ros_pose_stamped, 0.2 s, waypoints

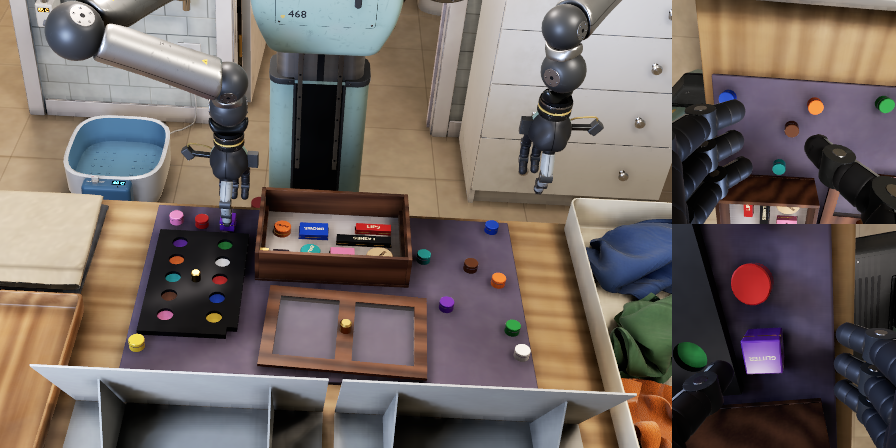R 302 -178 55, 5 1 -100, -100 8 -5, 72, tips 0 -46 145, 23 44 147, 0 44 147, -23 44 147. L 405 406 233, -1 0 -100, 100 -3 -1, 43, tips 0 24 145, 23 -35 147, 0 -36 146, -23 -30 146. Base. Camera 1822 -46 1314, -76 4 -65, 1 100 6
right_pose: {position: {x: 0.3018, y: -0.1783, z: 0.0550}, orientation: {x: -0.678, y: 0.735, z: -0.014, w: 0.020}}
right_gripper: {position: 0.0718}
right_thumb: {thumb_x: 0.0000, thumb_y: -0.0459, thumb_z: 0.1452}
right_index: {index_x: 0.0230, index_y: 0.0442, index_z: 0.1465}
right_middle: {middle_x: 0.0000, middle_y: 0.0436, middle_z: 0.1470}
right_ring: {ring_x: -0.0230, ring_y: 0.0441, ring_z: 0.1465}
left_pose: {position: {x: 0.4051, y: 0.4055, z: 0.2332}, orientation: {x: -0.719, y: -0.695, z: 0.000, w: 0.003}}
left_gripper: {position: 0.0425}
left_thumb: {thumb_x: 0.0000, thumb_y: 0.0240, thumb_z: 0.1450}
left_index: {index_x: 0.0230, index_y: -0.0354, index_z: 0.1468}
left_middle: {middle_x: 0.0000, middle_y: -0.0362, middle_z: 0.1463}
left_ring: {ring_x: -0.0230, ring_y: -0.0300, ring_z: 0.1463}
base: {forward: 0.0000, left: 0.0000, turn_left: 0.000}

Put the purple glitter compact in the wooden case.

right_pose: {position: {x: 0.3010, y: -0.1779, z: 0.0449}, orientation: {x: -0.677, y: 0.735, z: -0.014, w: 0.020}}
right_gripper: {position: 0.0724}
right_thumb: {thumb_x: 0.0000, thumb_y: -0.0455, thumb_z: 0.1452}
right_index: {index_x: 0.0230, index_y: 0.0437, index_z: 0.1465}
right_middle: {middle_x: 0.0000, middle_y: 0.0437, middle_z: 0.1470}
right_ring: {ring_x: -0.0230, ring_y: 0.0439, ring_z: 0.1465}
left_pose: {position: {x: 0.4052, y: 0.4056, z: 0.2331}, orientation: {x: -0.719, y: -0.695, z: 0.000, w: 0.003}}
left_gripper: {position: 0.0427}
left_thumb: {thumb_x: 0.0000, thumb_y: 0.0237, thumb_z: 0.1447}
left_index: {index_x: 0.0230, index_y: -0.0354, index_z: 0.1469}
left_middle: {middle_x: 0.0000, middle_y: -0.0361, middle_z: 0.1462}
left_ring: {ring_x: -0.0230, ring_y: -0.0304, ring_z: 0.1461}
base: {forward: 0.0001, left: -0.0001, turn_left: 0.000}
